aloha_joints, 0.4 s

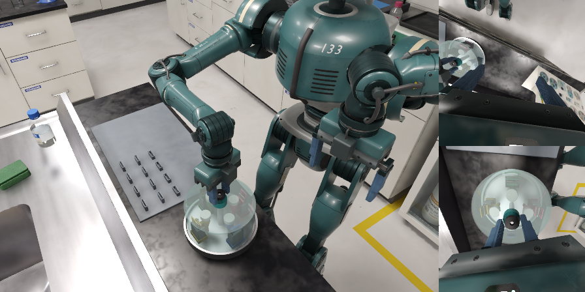R joints 76 13 -80 93 -103 97 162, 430 10 147, 0 1 -100, -100 -10 0, 36. L joints -22 126 40 125 125 -82 52, 334 249 325, 0 0 -100, 0 100 0, 110. Torso joints 465. Base. Camera 783 417 797, -49 -55 -67, -73 68 -3
[-0.377, 2.197, 0.705, 2.178, 2.178, -1.430, 0.900, 1.00, 1.328, 0.223, -1.391, 1.615, -1.798, 1.695, 2.828, 0.32, 0.465, 0.000, 0.000, 0.000]

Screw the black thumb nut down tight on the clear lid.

[-0.377, 2.197, 0.706, 2.178, 2.179, -1.430, 0.900, 1.00, 1.361, 0.225, -1.427, 1.610, -1.764, 1.669, 2.233, 0.32, 0.465, 0.000, 0.000, 0.000]
